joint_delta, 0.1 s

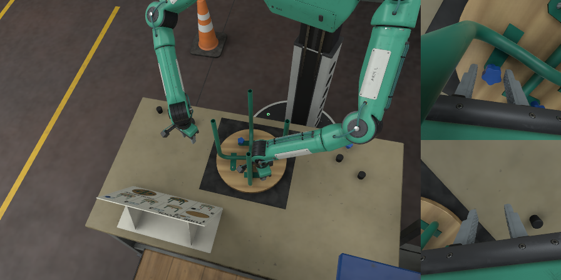R joints 40 41 -80 79 -125 61 52, 515 -285 115, -1 1 -100, -14 -99 -1, 43. L joints 44 14 -99 65 54 -57 24, 477 54 50, -2 0 -100, -66 -75 2, 42. Torso joints 920. Base. Camera 1001 336 1431, -35 -35 -87, -55 83 -12

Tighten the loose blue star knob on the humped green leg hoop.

R500499500499500499500500 L472504550502465479757500 B500500500
